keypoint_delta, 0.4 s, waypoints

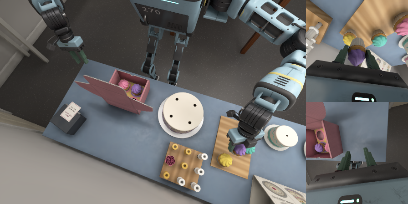R -378 647 457, 14 94 -31, -95 22 21, 40. L 341 673 36, 10 90 -42, 98 -1 19, 52. Base. Camera 819, -2 94 34, 100 2 0

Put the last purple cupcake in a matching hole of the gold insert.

R500500500 L412457586463502478470501521 B500500500
